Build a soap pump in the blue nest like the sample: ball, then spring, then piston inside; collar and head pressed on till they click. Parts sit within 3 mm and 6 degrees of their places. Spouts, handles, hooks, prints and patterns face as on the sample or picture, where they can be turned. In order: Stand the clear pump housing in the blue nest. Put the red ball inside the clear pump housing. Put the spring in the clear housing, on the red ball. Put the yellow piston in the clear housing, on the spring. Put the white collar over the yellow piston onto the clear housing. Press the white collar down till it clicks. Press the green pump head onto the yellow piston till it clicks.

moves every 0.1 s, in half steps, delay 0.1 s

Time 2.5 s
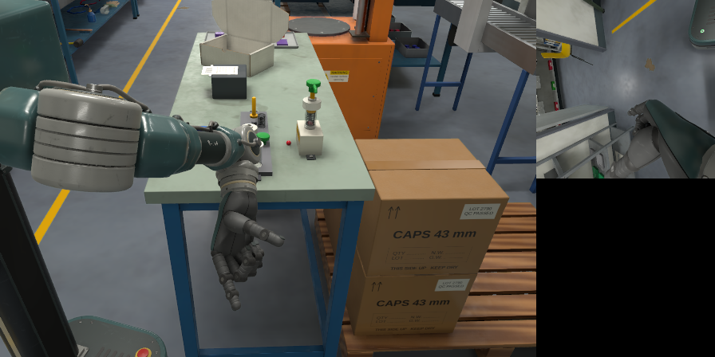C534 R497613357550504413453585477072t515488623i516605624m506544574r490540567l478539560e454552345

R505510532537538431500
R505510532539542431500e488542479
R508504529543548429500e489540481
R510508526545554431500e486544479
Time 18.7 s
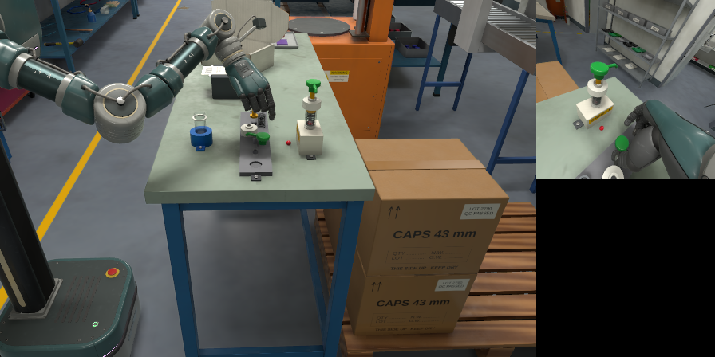C534 R503614494526595516547502412031t515515625i515578625m506544574r490540566l479539559e427593445

R551530501496512501500
R530522500497508499500
R515516499499504498500
R504510501
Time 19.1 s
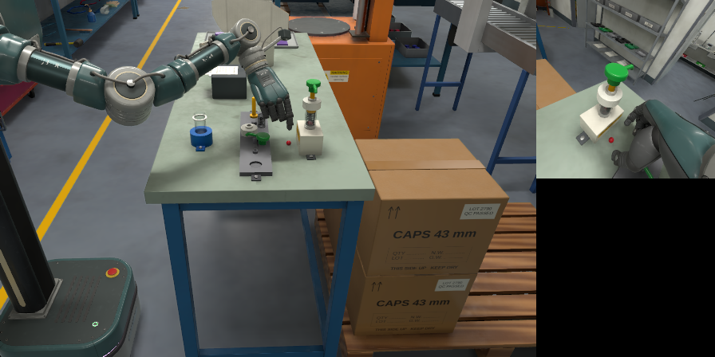C534 R513620494525596512539501408031t515515625i515578625m506544574r490540566l479539559e429589455

R500506500
R499502503
hold
hold
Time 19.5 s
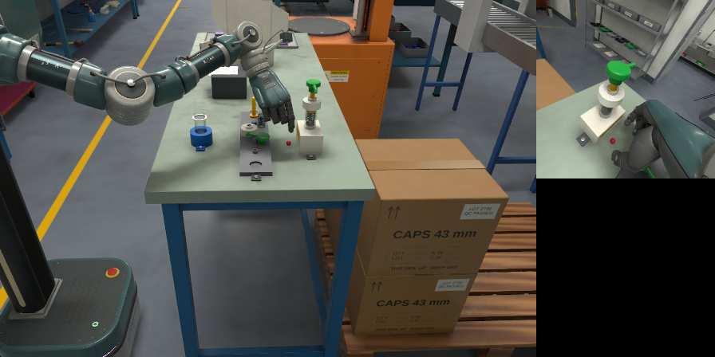C534 R514621494526596512539501408031t515515625i515578625m506544574r490540566l479539559e429589456

hold
R502512499t500506500i500495501
R506526500t500511500i500489501
R509544501t500504499i501497500
R509554501t500510498i501491498m500500498r500500498l500500499
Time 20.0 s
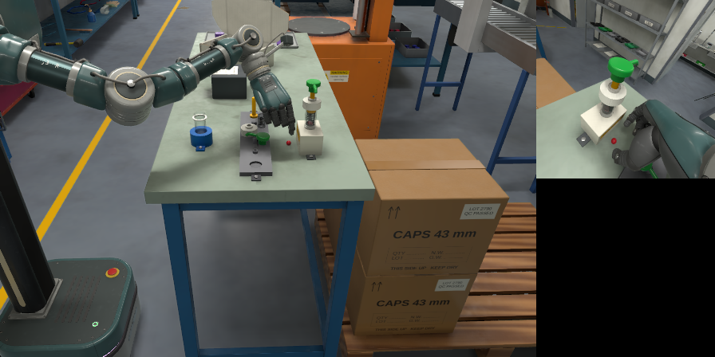C534 R514624493526596512539501408025t515519625i515574626m506544574r490540566l479539559e429589457

R504548501t500503500i500496500m500500501r501500500l500500501
R501532502r500500501
R498514501t500499500i500501500m500500501r500500501l500500501
R498508501t500507499i501492498m500500499r500500499l500500499
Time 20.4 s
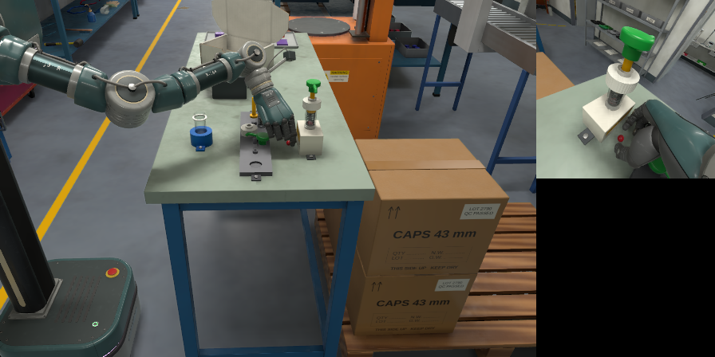C534 R516633493526596512539501408015t515526624i515568626m507544574r490540566l479539560e428592459

Rt500501500i500499500m499500500r500500499l500500499
hold
Ri499504501m500500501r500500501
R496498501
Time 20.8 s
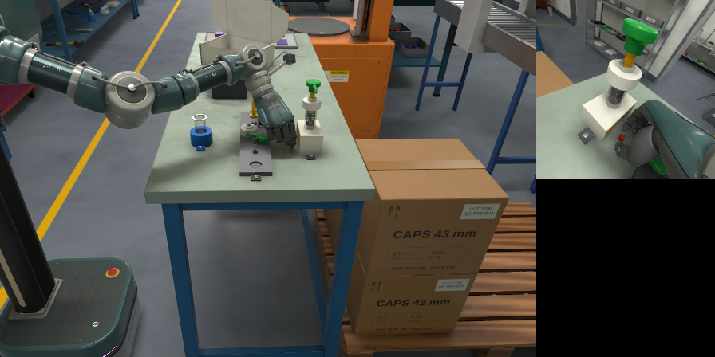C534 R516634493526596512539501408012t515527624i516566626m506544574r490540565l478539559e428592459

Rt500502500i500497500
R496500501t500505500i500494500
Rt500505500
Rt500505500i501494500
Rt500504500i501494500
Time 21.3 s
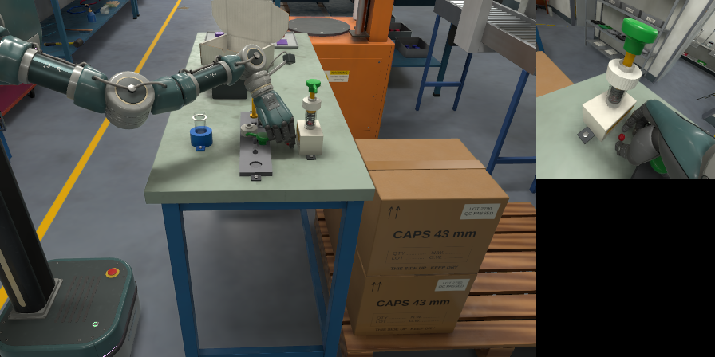C534 R516634493526596512539501408008t515531624i515562626m506544574r490540566l478539559e427592459

Rt500504500i501494500
Rt500504500
Rt500503499i500495498m500500499r500500499
Rt500507498i501492497m500500497r500500497l501501498
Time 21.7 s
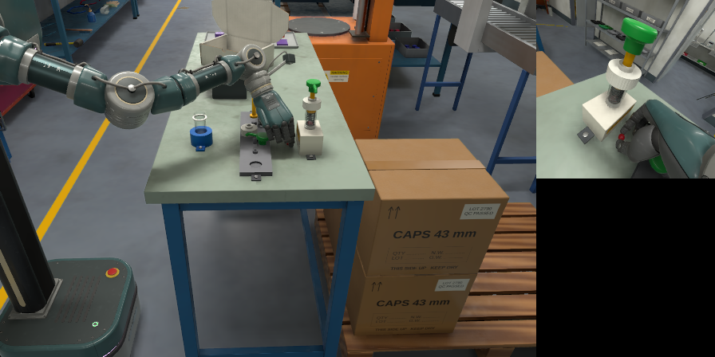C534 R516634493526596512539501408003t515533625i516558626m506544574r490540566l478539559e427592459

Rt500506498i501493498
Rt500505499i500497499m500500497r500500497l501500497
R496492501m500500497r500500497l500500498
R494480502500498500500m500500497l500500498
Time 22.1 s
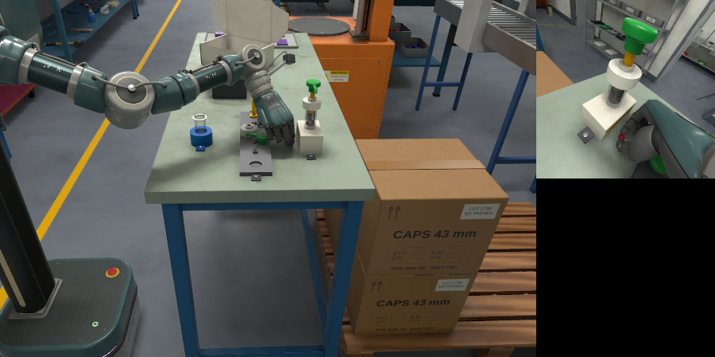C534 R516634493526596512539501408002t515533625i516557626m506544571r490540563l479540557e427592459

R479458501502494499500t501504498r500501498e504496471
R460440500503488497500
R434432500502480495500
R413436502504474494500
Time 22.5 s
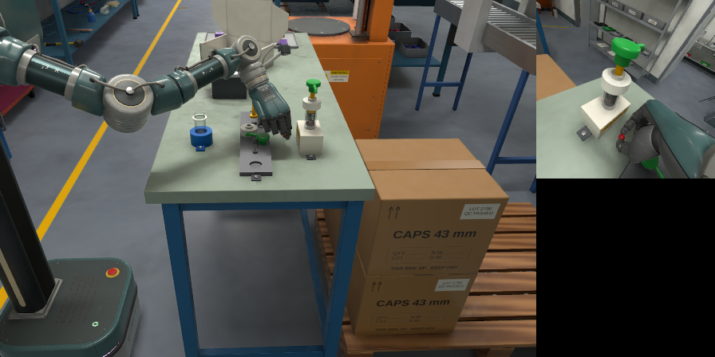C534 R512627494526595514543502410002t515533624i516558626m507544569r490541561l479540555e428593453

R401446504504470494500i501495498m500500499
R397456503504468494500t500505499i501494498r499501499l500501499e475522424
R395462504504466494500t500506499i501493498m500500498e472518429
R393466505506466494500t500507498m500500498r500501498l500501498e470518434
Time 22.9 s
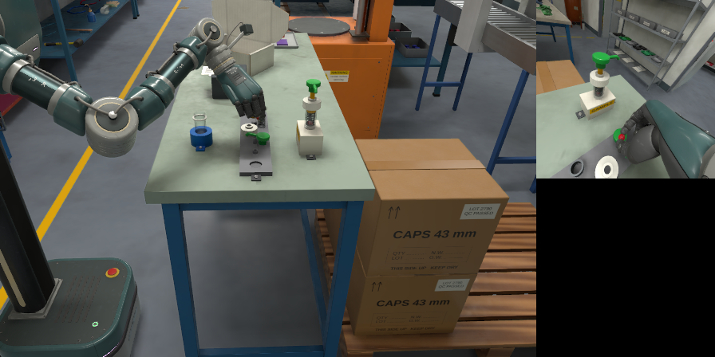C534 R493616494527594522560502420003t515533624i516557625m507544568r490541560l479540555e423598437

R391474505507468495500m500500497r500501498e469520443
R394480506505470496500t501508498e469520450
R404490505503476497500t501507498l500500499e471518461
R418500504503482497500e472518470
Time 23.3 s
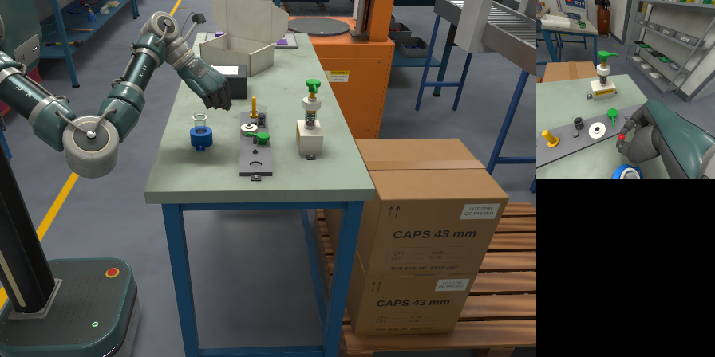C534 R472610495525592532577502436002t515534624i516557626m507544565r490542558l478541553e417602425

R444510505502488499500e479516478
R468514505
R487512505500496500500t501505499i501495498
R494508502t501504499i501496499m500500501r500499501l501500501
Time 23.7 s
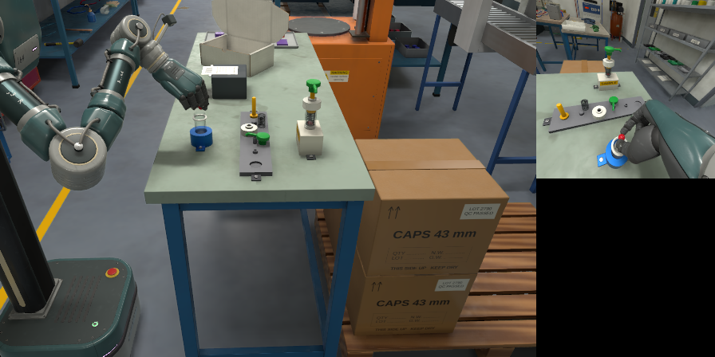C534 R459612495523591535582501443002t515534624i516557626m507544565r490542558l478541552e413605420

R496504501t500504499m500500502
Rr500499502l501499502
Rm500500502
hold
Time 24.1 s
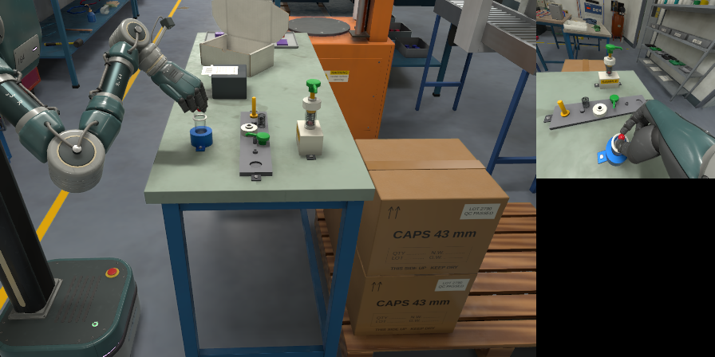C534 R459613495523591536583501444003t515533624i516558626m507544567r490541559l479541554e412606420

Rt500503499i500497499
Rt500501500i500499500m500500499
Rt500499500i500501500
Rt500499500i500501500
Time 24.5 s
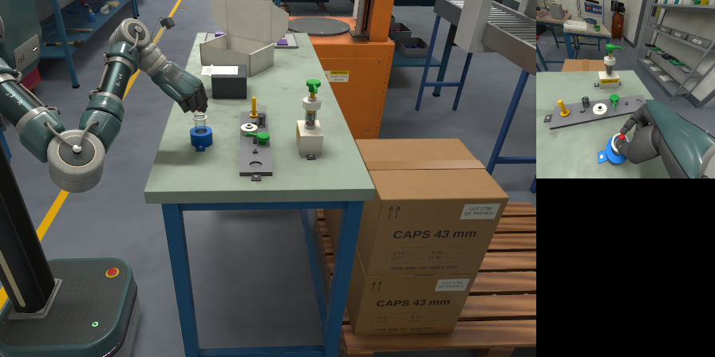C534 R459613495523591536583501444003t515533624i516558626m507544568r490541560l479540554e412606420

Rt500498500i500502500
Rt500497500i500503500
Rt500494500i499507500m500500501
Rt500489500i499512499m500500502r500500502l500500502
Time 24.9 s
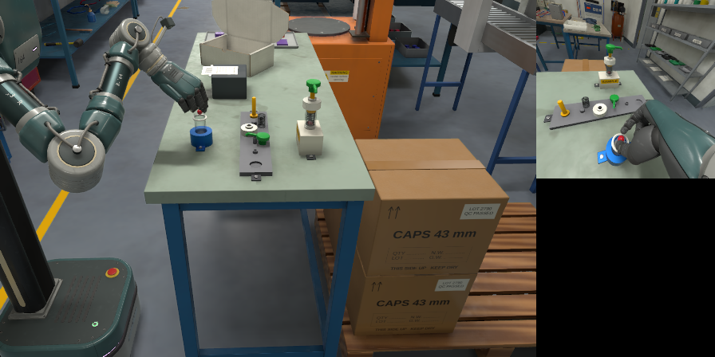C534 R459613495523591536583501444006t515531624i516560626m507544567r490541560l479540554e412606420

Rt500492500r500498503l500499504
Rm500500502r500498503
Rm499500505r500499503
Rl500500502
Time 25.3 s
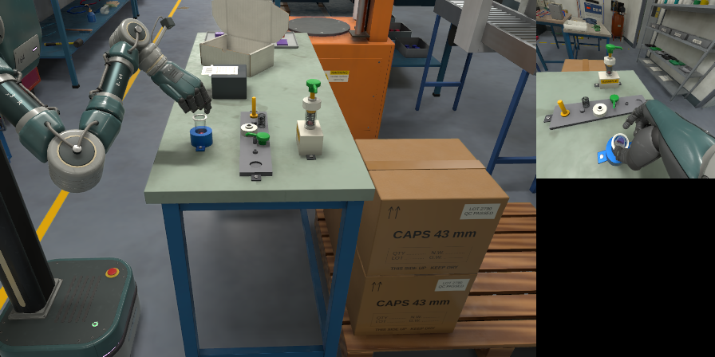C534 R459613495523591536583501444021t515522624i515571625m507544569r490540563l479539558e412606420

R499498503m500500502
R504490505m500500502r500501502
R514482510
R544484522501502497500
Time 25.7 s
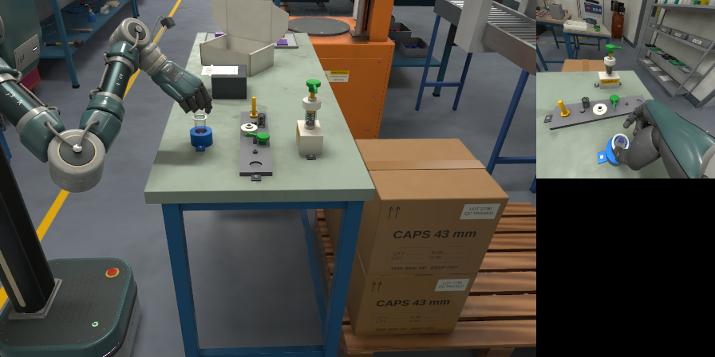C534 R459612496523591536583501444022t514521624i515572625m506544573r490540565l478539560e412606420

R573492537501504497500
R589504547501504497500e530484547
R594512549503504497500e528484549
R594520549503504497500e525488551
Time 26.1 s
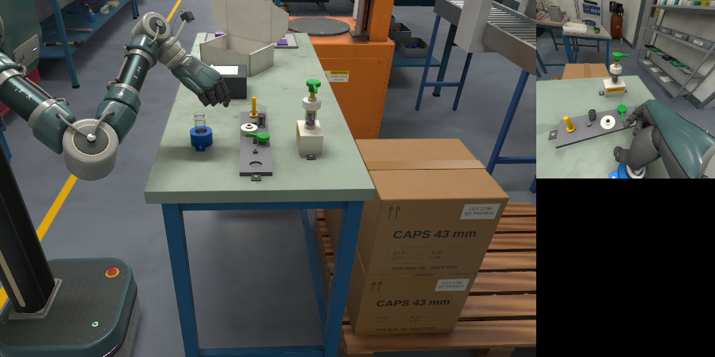C534 R473611502524590536582501443022t514521624i515572625m506544574r490541566l478539560e417603428

R592526548503504497500e522490554
R579528542502504495500e516492550
R563530534e511494543
R542524523501502497500
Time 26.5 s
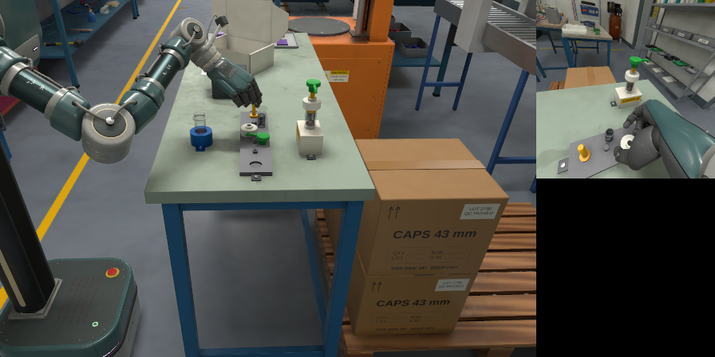C534 R492616511526589537580501440022t514521624i515572625m506544574r490541566l478539560e422601439

R522518513
R508512505
R501508504
R499504503
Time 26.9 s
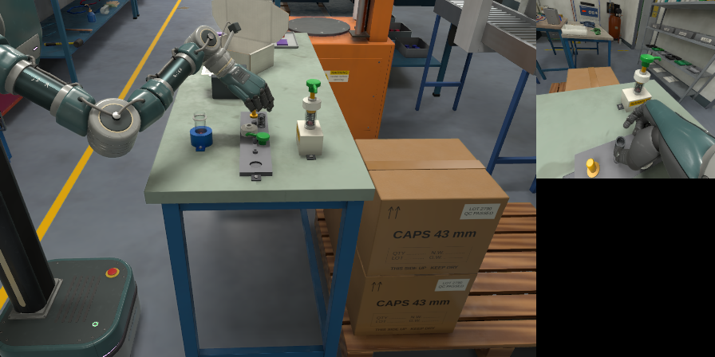C534 R498620515527589537580501440022t514521624i515572625m506544574r490541566l478539560e423601443

hold
hold
hold
R498512501
R496526501
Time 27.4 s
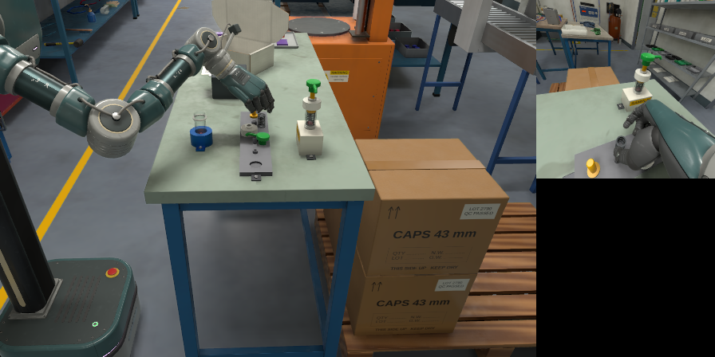C534 R498620515528589537580500440022t514521624i515572625m506544574r490541566l478539560e423601443

R496528501
R496520501
R498512501
R498508501
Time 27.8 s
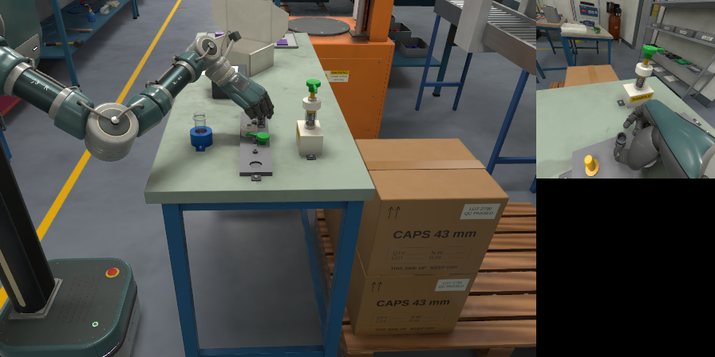C534 R498625515528589537580500440022t514521624i515572625m506544574r490541566l478539560e421603443

hold
hold
hold
Rt501505500i500496500
hold
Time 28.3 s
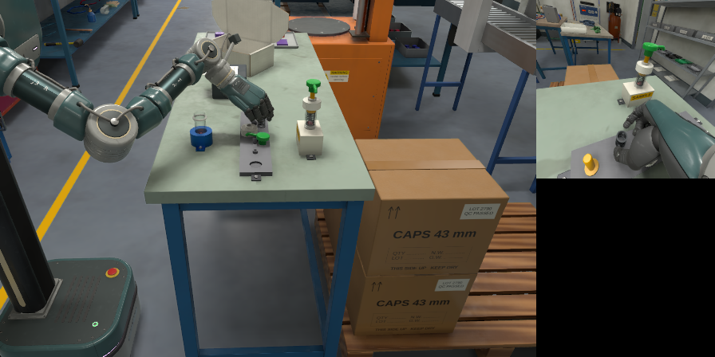C534 R498626514528589537580500440022t514521624i515572625m506544574r490541566l478539560e421604443

hold
Rt500504500i500496500
Rt500503500i500496500
Rt500503500
Rt500504500i500496500
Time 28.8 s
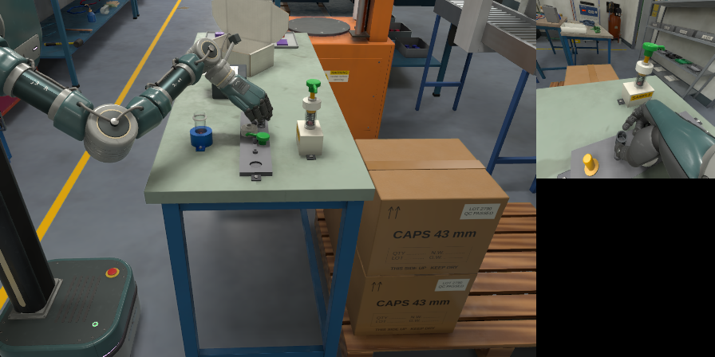C534 R498626514528589537580500440013t515528624i515567625m506544574r490541566l478539560e421604443

Ri500496500
Rt500504500i500496500
Rt500502499i500498499
Rt500506498i500494498m500500498r500500498l501500498
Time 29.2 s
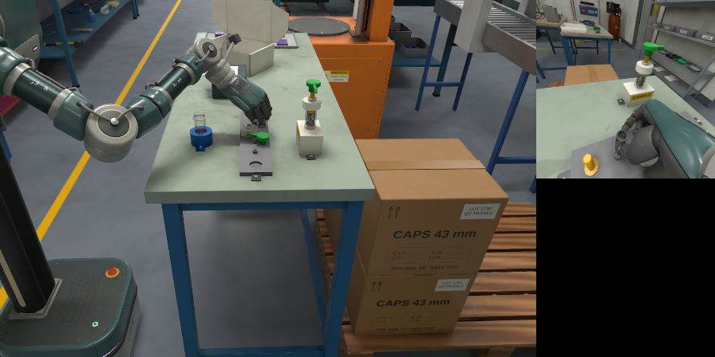C534 R498626514528589537580500440009t515530625i515564626m506544574r490541566l478539560e421604443

Rt500508497i501492497m500500497r500500497
R499494503t500509498i501492498l501500497
R499486503t501508498m500500497r500500497l501500497
R491470499i501492498m500500497r500500497
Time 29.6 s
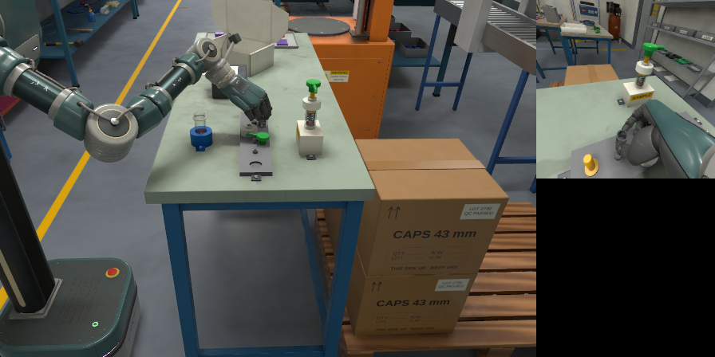C534 R498626515528589537580500440008t515531624i515563625m506544571r490540564l479539557e421603443

R476452492t501508498m500500497r500500497l500500498e507486483
R455440480m500500497r500500497l500500498e504486469
R432440469500498500500t501509498m500500497l500500498e495494457
R416446462500496500500m500500497r500501497l500501498e489500451
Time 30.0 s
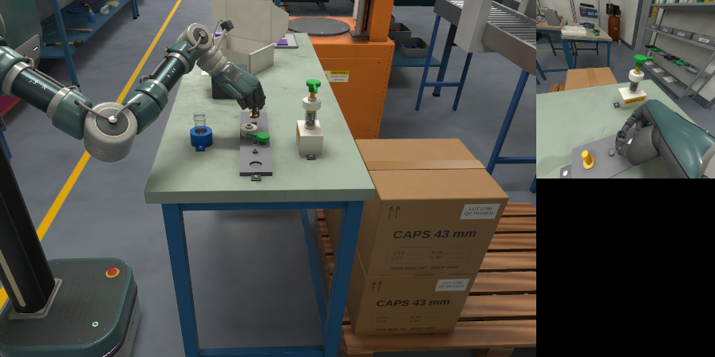C534 R492616512528588537580500440008t515531624i515563625m506544568r490540560l479539554e422601440

R411452460
R409458459500496500500m500500497r499501498l500501498
R407464459498496501500
R412474462498496501500m500501498r499501498l500501499e480504456
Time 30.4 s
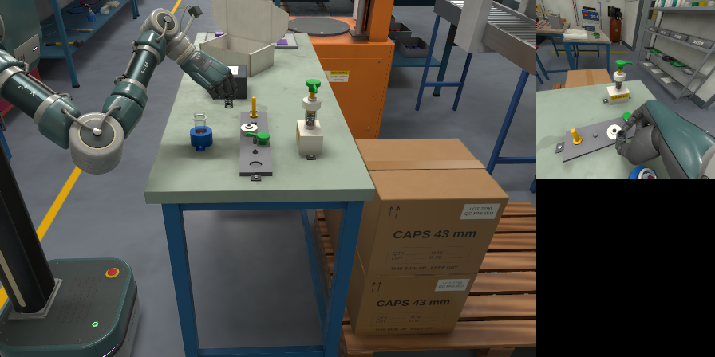C534 R474606503528588538581500442008t515531624i515563625m506544564r490541558l479540552e419602429

R422488467e479504461
R440500475
R463510486
R483512495
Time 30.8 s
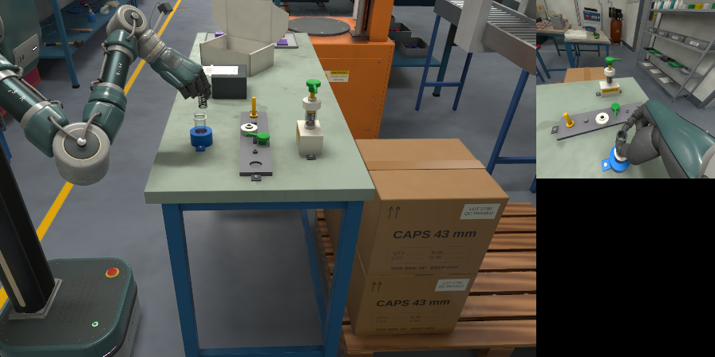C534 R460604496527588538582500443008t515531624i515563625m506545563r490542556l478541551e415603422

R494512500
R496508501
hold
hold
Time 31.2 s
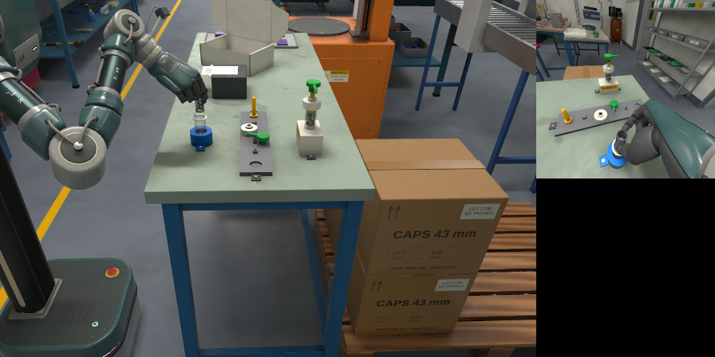C534 R459607496527589538582500443008t515531624i515563625m506545563r490542556l478541551e413605420

hold
R497500503
R495504504
R494508502
R496510501
R496510501
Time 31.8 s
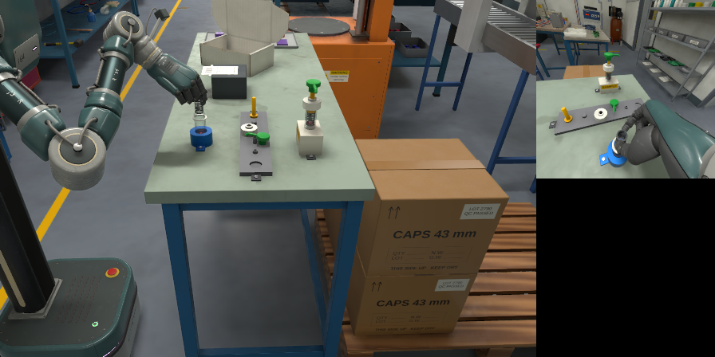C534 R458608496527589538582500443008t515531624i515563625m506545563r490542556l478541551e412605420

R499512503
R499512503
R498510501
R496510501
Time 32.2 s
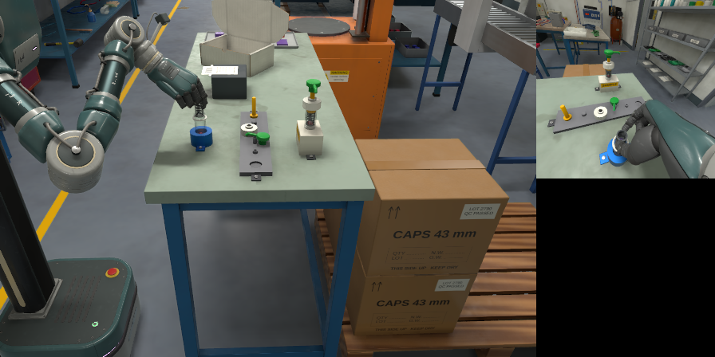C534 R458610496526589538582500443008t515531624i515563625m506545563r490542556l478541551e411606420

R496510501
R499510503
R499510503
R499508503
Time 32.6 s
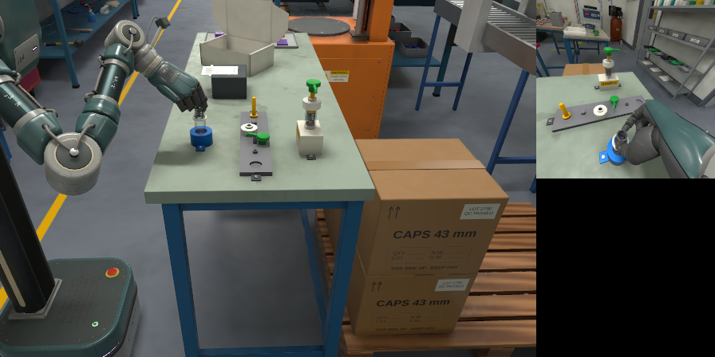C534 R458612496527589538582500443008t515531624i515563625m506545563r490542556l478541551e410607419

hold
R498500501
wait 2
Rt500504499i501496499
Rt501500500i500499500
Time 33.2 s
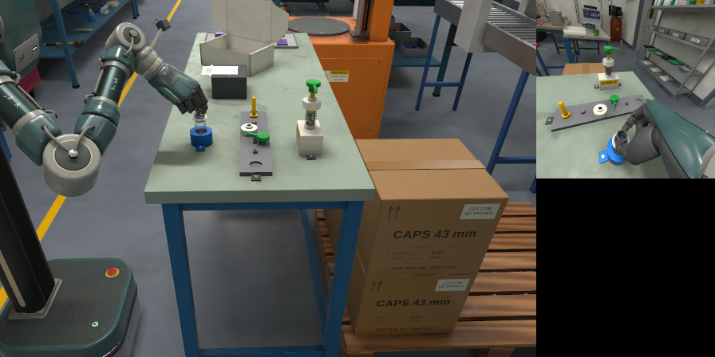C534 R458613496526589538582500443008t515531624i515563625m506545563r490542556l478541551e409608419

Rt500499500i500501500
Rt500498500i500502500
Rt500498500i500502500
Rt500497500i500503500
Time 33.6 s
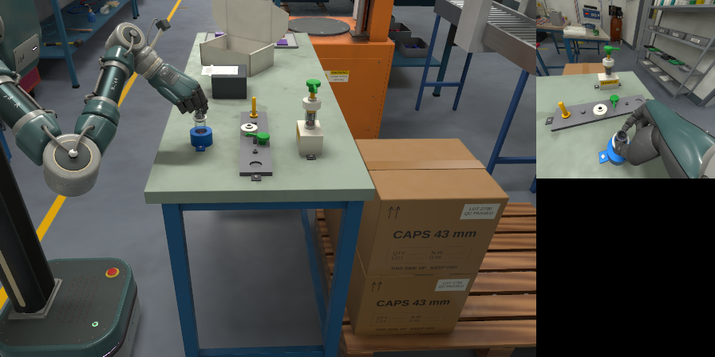C534 R458613496526589538582500443011t515529624i515565625m506545563r490542556l478541551e410608419

Rt500493500i500505500m500499504r500500503l500499502
Ri500505500m500500506r500499504l501498505
Rm500500506r501497505
Rm500500506r500499506l500499503
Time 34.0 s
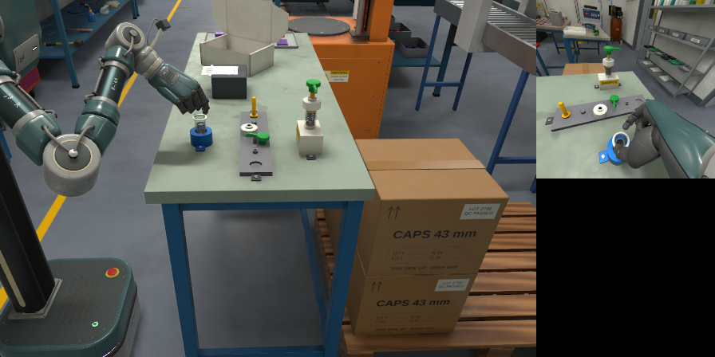C534 R458613496527589538582500443018t515524624i515570625m506544566r490541559l478540553e410608419

R500494506m500500502l500500502
R506484511500498500500m500500502r500501503l500500502
R523476528m500500502r500500502
R548474551500498500500l501500502e540478547
